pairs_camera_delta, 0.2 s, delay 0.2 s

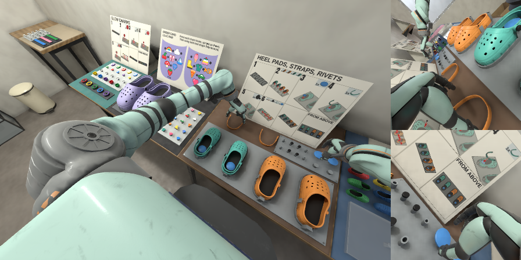R 538 93 575, 8 50 86, 48 -78 41, 30, tips 13 10 105, 13 68 105, 5 37 62. L 200 -57 682, 4 58 81, -84 -42 34, 53, tips 13 5 105, 13 -84 105, 5 -37 62. Base. Camera 595, -5 -55 -83

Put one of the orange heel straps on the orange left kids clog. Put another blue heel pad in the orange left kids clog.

R: position x=+0 y=+0 z=+0 rotation rx=+0.1 ry=-0.1 rz=+0.0 grip=+1 thumb thumb_x=+0 thumb_y=+0 thumb_z=+0 index index_x=+0 index_y=+0 index_z=+0 middle middle_x=+0 middle_y=-1 middle_z=-1 | L: position x=+2 y=+7 z=+15 rotation rx=+1.4 ry=+0.8 rz=+0.8 grip=-1 thumb thumb_x=+0 thumb_y=+0 thumb_z=+0 middle middle_x=+0 middle_y=+0 middle_z=-1 | base forward=+0 left=+0 turn_left=+0.0
